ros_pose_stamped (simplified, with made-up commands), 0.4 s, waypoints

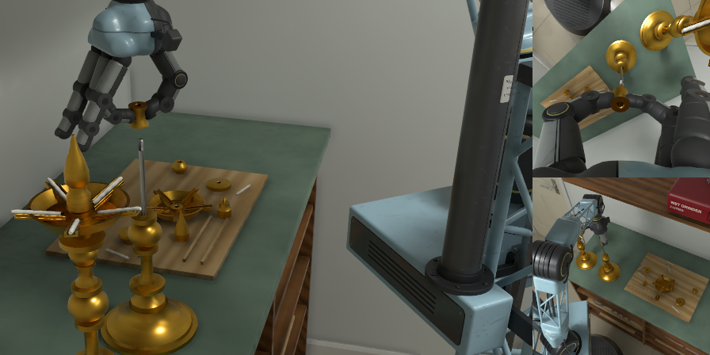R 300 531 371, 1 0 -100, -26 97 0, 13, tips 0 -21 157, 30 105 172, 0 15 159, -30 102 174. Base. Camera -689 796 756, 81 -39 -43, -42 -91 3
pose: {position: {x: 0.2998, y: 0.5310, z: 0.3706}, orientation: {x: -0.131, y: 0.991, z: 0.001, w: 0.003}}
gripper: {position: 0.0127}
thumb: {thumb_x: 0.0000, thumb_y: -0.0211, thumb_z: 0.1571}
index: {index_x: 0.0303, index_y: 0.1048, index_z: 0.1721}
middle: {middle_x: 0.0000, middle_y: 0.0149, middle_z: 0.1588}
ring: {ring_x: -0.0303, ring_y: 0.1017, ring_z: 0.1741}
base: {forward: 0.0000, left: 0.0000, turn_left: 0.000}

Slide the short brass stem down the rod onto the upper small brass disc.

pose: {position: {x: 0.2943, y: 0.5320, z: 0.2835}, orientation: {x: -0.131, y: 0.973, z: 0.026, w: 0.186}}
gripper: {position: 0.0000}
thumb: {thumb_x: 0.0000, thumb_y: -0.0080, thumb_z: 0.1500}
index: {index_x: 0.0303, index_y: 0.1050, index_z: 0.1720}
middle: {middle_x: 0.0000, middle_y: -0.0052, middle_z: 0.1476}
ring: {ring_x: -0.0303, ring_y: 0.1067, ring_z: 0.1703}
base: {forward: 0.0001, left: 0.0000, turn_left: 0.000}
